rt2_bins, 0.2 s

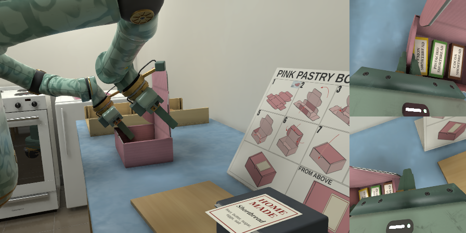R 526 -143 130, 65 -17 -74, -24 -97 1, 0. L 515 137 42, 58 -13 -80, -23 -97 0, 9. Base. Camera 122 -868 317, 49 85 -20, 86 -50 -4

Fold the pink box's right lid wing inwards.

0 118 140 128 128 128 128 255 128 128 128 128 128 128 255 128 128 128
